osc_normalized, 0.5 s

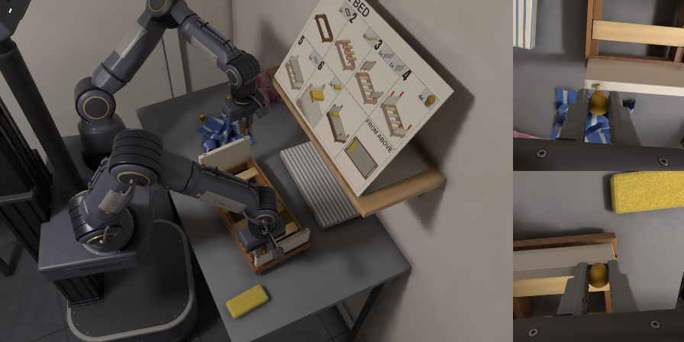R 457 -306 883, 0 0 -100, -95 -31 0, 19. L 477 53 962, 0 0 -100, -95 -31 0, 19. Base. Camera 320 -866 2019, 12 58 -81, 98 -20 1

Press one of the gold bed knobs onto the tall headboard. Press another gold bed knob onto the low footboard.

[0.001, 0.000, 0.003, 0.000, 0.000, 0.000, 0.32, 0.000, 0.000, 0.000, 0.000, 0.000, 0.000, 0.99, 0.000, 0.000, 0.000]
